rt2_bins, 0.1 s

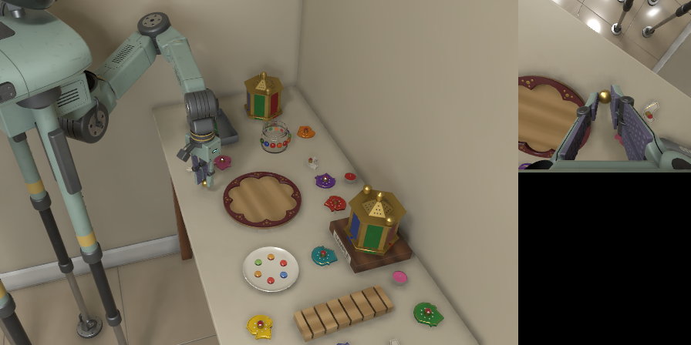R 437 -235 836, 0 0 -100, -8 100 0, 19. Base. Camera -213 -1068 1775, 54 52 -66, 70 -71 2

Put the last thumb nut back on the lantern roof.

0 133 130 145 128 128 136 235 128 128 128
